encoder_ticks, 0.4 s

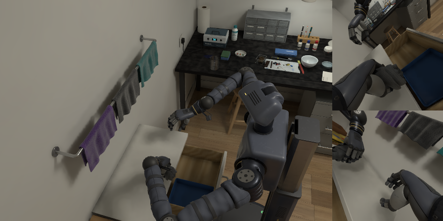R joints 66 74 -80 134 28 -31 54, 484 -160 270, 39 27 -88, 72 51 47, 40, tips 15 20 124, 21 75 125, 4 74 125, -13 75 122, -27 77 110. L joints 76 46 -84 105 103 -59 -42, 464 91 204, 0 0 -100, 6 100 0, 20, tips 16 -30 125, 21 -65 125, 4 -65 125, -12 -60 122, -28 -62 110. Torso joints 634. Base. Camera 104 915 1458, 27 -68 -68, -95 -32 -6
2796,2888,1137,3574,2366,1691,2667,40,15,20,124,21,75,125,4,74,125,-13,75,122,-27,77,110,2913,2571,1092,3242,3223,1375,1570,20,16,-30,125,21,-65,125,4,-65,125,-12,-60,122,-28,-62,110,634,0,0,2048

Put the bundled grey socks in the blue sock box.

2796,2888,1137,3574,2366,1690,2667,40,15,19,125,21,75,125,4,74,125,-13,75,122,-27,77,110,2899,2620,1083,3361,3165,1410,1668,16,16,-33,124,21,-64,125,4,-63,124,-12,-59,122,-27,-62,109,634,0,0,2048
